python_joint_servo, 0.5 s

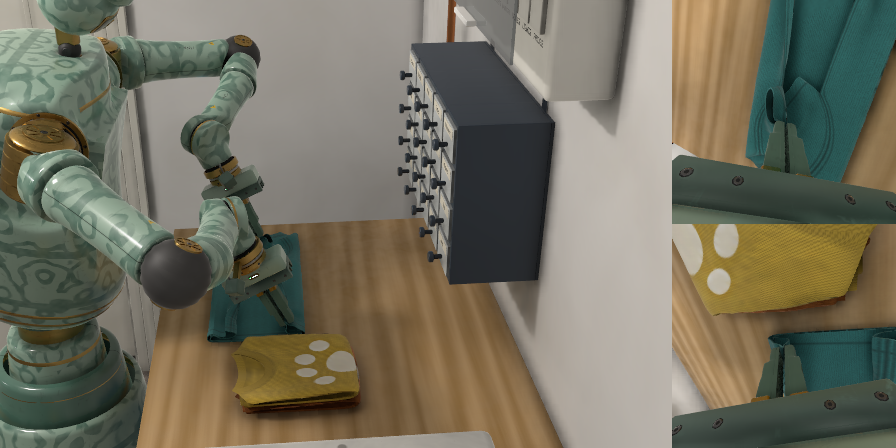R joints 86 49 -103 132 67 -94 30, 451 -184 788, 44 -1 -90, -90 0 -44, 5. L joints 98 33 -112 138 69 -92 49, 401 79 818, 42 -16 -89, -91 1 -42, 2. Torso joints 233. Base. Camera 456 -1480 1631, 6 89 -46, 100 -7 -1
right.servo_j([1.507, 0.861, -1.790, 2.299, 1.164, -1.648, 0.521])
right.gripper.move(0.005)
left.servo_j([1.717, 0.568, -1.948, 2.403, 1.211, -1.601, 0.858])
left.gripper.move(0.002)
torso.move(0.233)
base.move(0.000, 0.000, 0.000)

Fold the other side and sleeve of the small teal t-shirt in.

right.servo_j([1.455, 0.870, -1.815, 2.335, 1.033, -1.670, 0.582])
right.gripper.move(0.006)
left.servo_j([1.628, 0.520, -2.014, 2.404, 1.089, -1.701, 0.982])
left.gripper.move(0.000)
